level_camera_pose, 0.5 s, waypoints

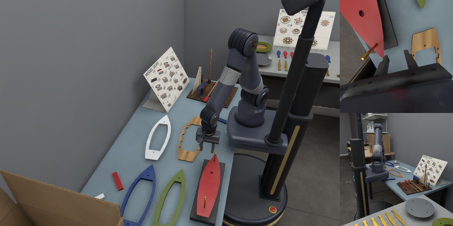R 147 947 846, 0 100 0, -96 0 29, 44. Base. Camera 1788, -3 64 77, 100 4 0
R537737461500600500404500529044 B500500500

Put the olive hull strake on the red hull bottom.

R508741446500600500404500529044
